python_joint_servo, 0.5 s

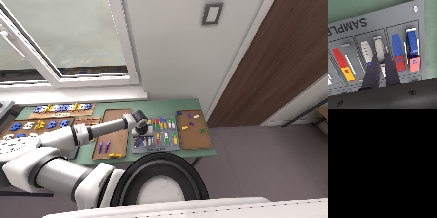R joints -78 92 121 132 110 66 123, 544 92 31, -1 0 -100, 0 100 0, 11. Torso joints 635. Base. Camera 244 -5 719, 61 -4 -79, -6 -100 0
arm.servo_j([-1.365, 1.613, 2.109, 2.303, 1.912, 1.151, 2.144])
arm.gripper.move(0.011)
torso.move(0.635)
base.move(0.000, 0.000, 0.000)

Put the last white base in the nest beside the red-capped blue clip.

arm.servo_j([-1.364, 1.609, 2.115, 2.300, 1.920, 1.149, 2.142])
arm.gripper.move(0.029)
